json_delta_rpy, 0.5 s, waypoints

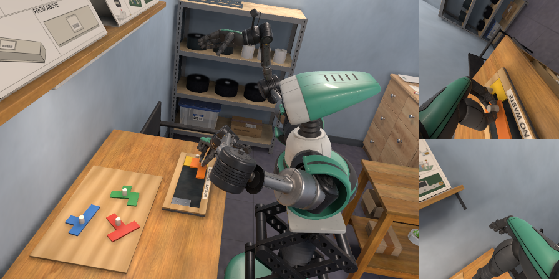R 458 -292 1324, 66 56 -49, 69 -72 11, 96, tips 15 -12 123, 21 106 124, 4 106 125, -13 107 122, -28 104 102. L 413 -90 923, 37 7 -93, -16 99 0, 9, tips 15 -32 125, 24 -55 126, 6 -56 125, -10 -43 56, -22 -41 51. Base. Camera 370 979 1684, 3 -85 -52, -99 -10 12

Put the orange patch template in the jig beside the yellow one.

{"right": {"position": {"x": -0.7, "y": 0.1, "z": 0.4}, "rotation": {"roll": 0.0, "pitch": 0.1, "yaw": -0.1}}, "left": {"position": {"x": -2.1, "y": -0.6, "z": -11.7}, "rotation": {"roll": 0.0, "pitch": 0.1, "yaw": 0.0}, "grip": 0.00, "thumb": {"thumb_x": 0.9, "thumb_y": -9.7, "thumb_z": -2.7}, "index": {"index_x": -2.0, "index_y": 8.0, "index_z": -3.0}, "middle": {"middle_x": -0.2, "middle_y": 3.8, "middle_z": -1.8}, "ring": {"ring_x": -0.3, "ring_y": 0.8, "ring_z": 0.7}, "little": {"little_x": 0.0, "little_y": -1.0, "little_z": -1.0}}, "base": {"forward": -0.4, "left": -0.8, "turn_left": 0.0}}
